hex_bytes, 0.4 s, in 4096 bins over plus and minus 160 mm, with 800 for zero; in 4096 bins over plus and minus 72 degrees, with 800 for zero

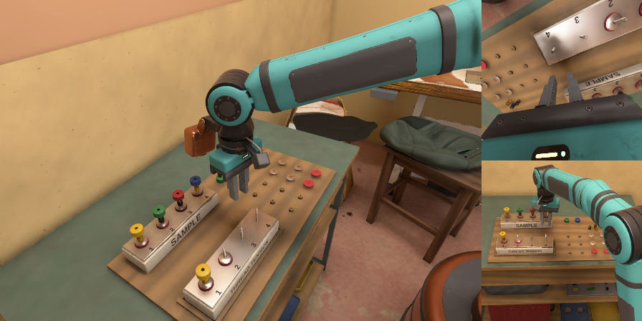R -23 438 482, 0 100 0, -69 0 -73, 21. Camera 1279, -3 59 81, 100 4 0

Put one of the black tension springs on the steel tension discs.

59041291B7F78088DBCFC
